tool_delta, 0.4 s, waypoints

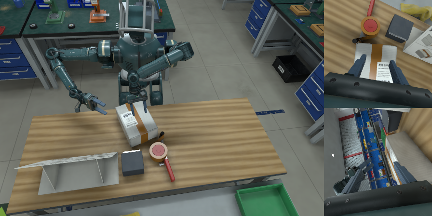R -294 982 745, 89 9 -46, -7 100 7, 80. L -79 939 699, 15 89 -44, -94 0 -34, 60. Base. Camera 1167, 4 79 61, 100 -5 0

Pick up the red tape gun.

R500500500500500500500 L609457603499499502500 B500500500
